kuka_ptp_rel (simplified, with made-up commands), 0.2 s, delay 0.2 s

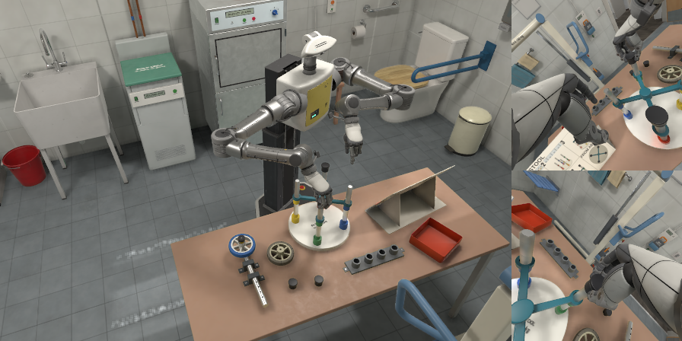R joints -20 91 24 117 -110 60 -142, 478 -481 1017, 6 -1 -100, 98 -18 6, 24, tips 15 29 133, 26 68 135, 7 70 135, -11 63 131. L joints 90 14 -67 120 52 -90 81, 447 -228 1093, 4 -3 -100, -76 64 -5, 41, tips 12 -11 134, 16 -90 135, 7 -47 80, -11 -44 71. Torso joints 715. Base. Camera 1053 -1496 2207, -51 55 -66, 75 66 -3

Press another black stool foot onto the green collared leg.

R: PTP_REL {A1 -0.16, A2 0.03, A3 0.63, A4 -0.04, A5 0.39, A6 0.34, A7 -0.23}
R: GRIP(8.9)
L: PTP_REL {A1 0.05, A2 -0.05, A3 0.02, A4 -0.04, A5 0.03, A6 -0.03, A7 0.00}
L: GRIP(40.7)
